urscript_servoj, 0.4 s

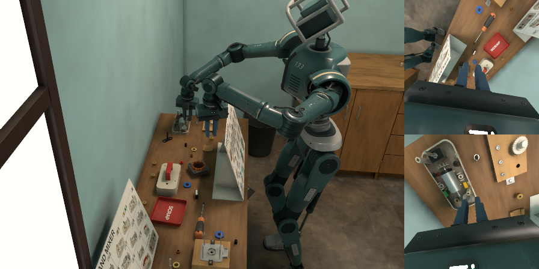R joints 71 34 -93 62 -99 72 -41, 559 -268 84, 0 -3 -100, -95 33 -1, 16. L joints 98 52 -85 88 -85 102 138, 500 297 370, 0 -1 -100, 98 18 0, 16. Torso joints 476. Base. Camera 654 1619 1275, -8 -82 -56, -100 8 2
servoj([1.2427, 0.5861, -1.6271, 1.0747, -1.7330, 1.2516, -0.7099]) # right
rq_move(217) # right
servoj([1.7179, 0.9030, -1.4753, 1.5428, -1.4792, 1.7790, 2.4065]) # left
rq_move(217) # left
set_torso([0.476])
set_base([0.000, 0.000, 0.0000])

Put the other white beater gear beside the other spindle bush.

servoj([1.2556, 0.7377, -1.6809, 1.3512, -1.7911, 1.2432, -1.1159]) # right
rq_move(210) # right
set_base([0.000, 0.000, 0.0002])
